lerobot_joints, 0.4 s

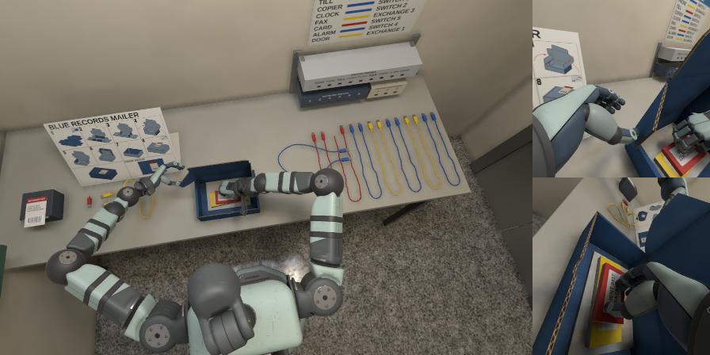R joints 106 21 52 103 20 6 -69, 486 9 902, 1 1 -100, 51 86 2, 32, tips 12 17 105, 18 61 105, 3 61 105, -11 61 102. L joints 112 52 34 93 -17 -19 -20, 566 168 1006, -9 -83 -55, -99 14 -5, 48, tips 11 -11 104, 17 -71 105, 3 -72 106, -10 -72 102. Torso joints 762. Base. Camera 96 -68 2084, 35 -7 -94, -19 -98 0
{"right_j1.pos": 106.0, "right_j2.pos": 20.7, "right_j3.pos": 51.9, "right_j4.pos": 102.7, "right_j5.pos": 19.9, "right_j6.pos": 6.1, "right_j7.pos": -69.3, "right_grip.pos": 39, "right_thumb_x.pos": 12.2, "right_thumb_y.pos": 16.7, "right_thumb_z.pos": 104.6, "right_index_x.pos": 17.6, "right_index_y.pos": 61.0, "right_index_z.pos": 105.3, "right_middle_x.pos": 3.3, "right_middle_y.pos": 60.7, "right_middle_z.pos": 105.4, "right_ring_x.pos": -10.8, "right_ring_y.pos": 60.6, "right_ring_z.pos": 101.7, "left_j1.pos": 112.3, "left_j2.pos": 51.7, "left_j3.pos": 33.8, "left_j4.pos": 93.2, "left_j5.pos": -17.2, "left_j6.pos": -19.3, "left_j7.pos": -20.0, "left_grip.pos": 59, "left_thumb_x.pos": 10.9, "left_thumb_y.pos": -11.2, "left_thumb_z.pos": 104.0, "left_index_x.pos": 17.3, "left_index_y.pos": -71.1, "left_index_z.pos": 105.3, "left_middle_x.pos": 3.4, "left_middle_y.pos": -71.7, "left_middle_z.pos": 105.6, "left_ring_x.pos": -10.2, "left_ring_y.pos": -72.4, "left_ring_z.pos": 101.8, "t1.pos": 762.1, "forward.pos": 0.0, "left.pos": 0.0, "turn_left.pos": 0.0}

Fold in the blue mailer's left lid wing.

{"right_j1.pos": 104.8, "right_j2.pos": 20.9, "right_j3.pos": 51.4, "right_j4.pos": 102.4, "right_j5.pos": 18.8, "right_j6.pos": 6.7, "right_j7.pos": -70.3, "right_grip.pos": 20, "right_thumb_x.pos": 13.2, "right_thumb_y.pos": 22.8, "right_thumb_z.pos": 104.6, "right_index_x.pos": 17.6, "right_index_y.pos": 60.9, "right_index_z.pos": 105.3, "right_middle_x.pos": 3.6, "right_middle_y.pos": 61.4, "right_middle_z.pos": 104.8, "right_ring_x.pos": -10.7, "right_ring_y.pos": 60.7, "right_ring_z.pos": 101.6, "left_j1.pos": 112.7, "left_j2.pos": 47.7, "left_j3.pos": 35.2, "left_j4.pos": 99.0, "left_j5.pos": -16.1, "left_j6.pos": -11.1, "left_j7.pos": -18.6, "left_grip.pos": 69, "left_thumb_x.pos": 13.7, "left_thumb_y.pos": -3.9, "left_thumb_z.pos": 103.9, "left_index_x.pos": 17.3, "left_index_y.pos": -71.3, "left_index_z.pos": 105.3, "left_middle_x.pos": 3.4, "left_middle_y.pos": -71.9, "left_middle_z.pos": 105.6, "left_ring_x.pos": -10.2, "left_ring_y.pos": -72.5, "left_ring_z.pos": 101.8, "t1.pos": 761.7, "forward.pos": 0.0, "left.pos": 0.0, "turn_left.pos": 0.0}
